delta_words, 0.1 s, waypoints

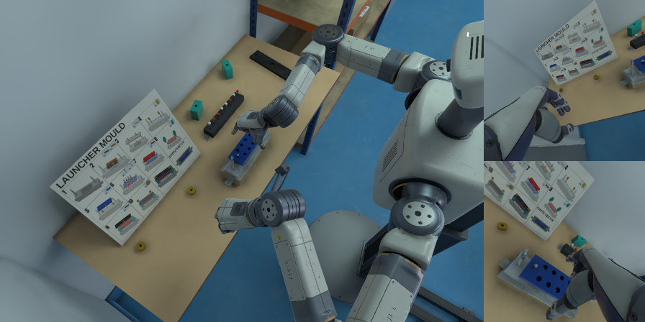R 18 919 638, 1 100 0, -85 1 53, 70, tips 15 -12 123, 16 103 125, 6 43 75, -10 40 66, -21 39 60. L -15 802 298, 1 100 0, 96 -1 -29, 23, tips 14 -28 125, 24 -65 125, 6 -66 126, -10 -40 66, -22 -39 60. Base. Camera 1045, 0 86 51, 100 0 0

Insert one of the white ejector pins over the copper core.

R left 5 up 5 away 5 tipaway 0 close 18t500513502i499488501m500500500r500501500l500500500 L up 1 near 1 tipright 1 open 1t500501499i500500500m500500499r500500500l500500499 B500500500
